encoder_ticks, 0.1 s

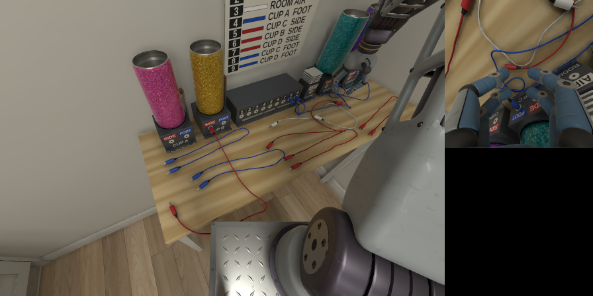R joints 26 42 81 -3 54 -101, 896 -299 79, 3 -6 -100, 23 97 -5, 27, tips 19 -21 146, 18 21 147, -18 21 147, -18 -20 146. Torso joints 353. Base. Head 0 55. Camera 304 190 493, 58 0 -82, 0 -100 0
2342,2528,2967,2014,2662,902,27,19,-21,146,18,21,147,-18,21,147,-18,-20,146,353,0,0,2048,2048,2672

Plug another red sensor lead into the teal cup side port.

2344,2526,2969,2026,2670,1200,25,19,-21,146,18,21,147,-18,21,147,-18,-21,146,353,0,0,2048,2048,2671
